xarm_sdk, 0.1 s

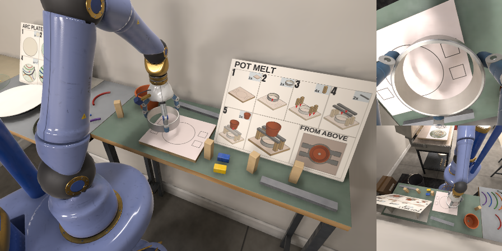R 369 243 77, 0 0 -100, 26 97 0, 114, tips 0 -67 148, 56 31 148, -56 31 148. Base. Camera 131 -397 606, 36 67 -65, 87 -49 -3
arm.set_servo_cartesian([368.7, 243.4, 77.4, 179.8, -0.3, 165.2])
arm.set_gripper_position(681)
arm.move_thumb(0.0, -67.1, 148.3)
arm.move_index(55.8, 31.1, 147.8)
arm.move_middle(-55.7, 31.1, 147.9)
base.move(0.0, 0.0, 0.0)

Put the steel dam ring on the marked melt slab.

arm.set_servo_cartesian([398.2, 212.7, 71.3, 180.0, 0.0, 165.1])
arm.set_gripper_position(591)
arm.move_thumb(0.0, -54.5, 149.6)
arm.move_index(35.3, 20.6, 148.3)
arm.move_middle(-35.3, 20.4, 148.4)
